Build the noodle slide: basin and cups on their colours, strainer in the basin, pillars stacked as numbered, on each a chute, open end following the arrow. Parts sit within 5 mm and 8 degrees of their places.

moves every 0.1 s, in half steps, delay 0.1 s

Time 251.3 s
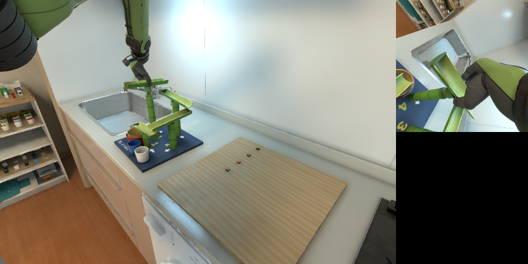C529 R441562484529591531432497574037t516522624i522572625m504575625r488569622e461466404

R498510501
R498512501499502498500
R498512501499502498500
R500512500499502498500
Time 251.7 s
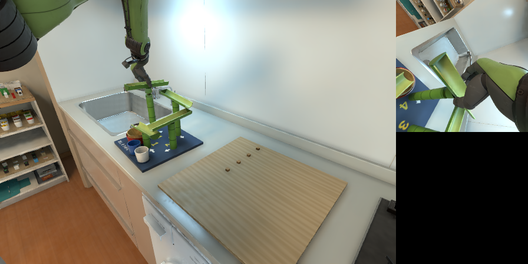C529 R441564484530590530433498574037t516522624i522572625m504575625r488569622e459467405

R500514500
R500516500497502499500
R500518500
R499514498497500499500
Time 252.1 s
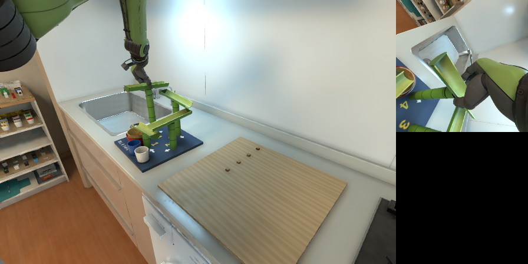C529 R441566484532590529434499575037t516522624i522572625m504575625r488569622e457468407

hold
hold
Rt502529491i499483496m500490498
R502504499t501512498i500493499m500496500
R502502499t500499500i500501500m500501500
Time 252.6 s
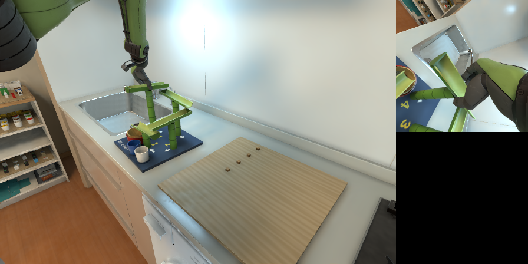C529 R441567484532590529434499575037t515522624i521572625m504575625r488569622e456468407

R502500499500498500500t500498500i500502500m500502500r500502500
R501488497501496502500t500497500i500503500m500503500r500504500
R501470497501492502500t500497500i500503500m500504500r500505500
R501448496502486506500t500488500i500510500m500510500r500513500
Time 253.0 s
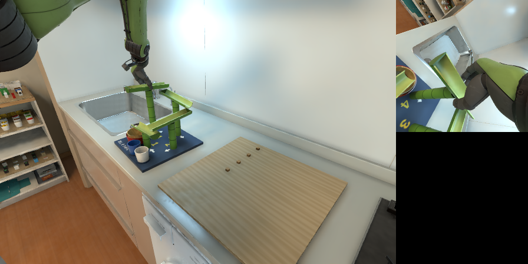C529 R441565484531590529433499574044t516518625i521576625m504578625r488571622e458468407

R499434492504482505500t500479499i500520500m500517500r500519500
R499440485503480508500t500483500i500517500r500519500
R498454482501480508500t500491500i500509500m500507500
R497464480501480508500r500505499
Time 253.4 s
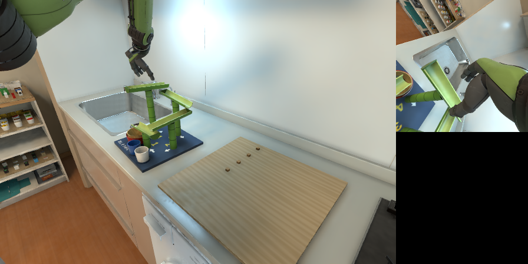C529 R441553482523591535424495565080t515500624i522594625m504594625r488592622e466464400

R495466478503478508500
R494470477498476507500
R493476473492474507500
R493480473490472508500
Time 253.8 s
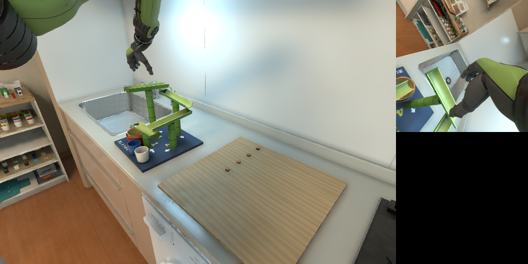C529 R440547478512592537415491552080t515499625i522594626m504594625r488594621e474463393

R493484473492474507500
R496488482495484504500
hold
hold
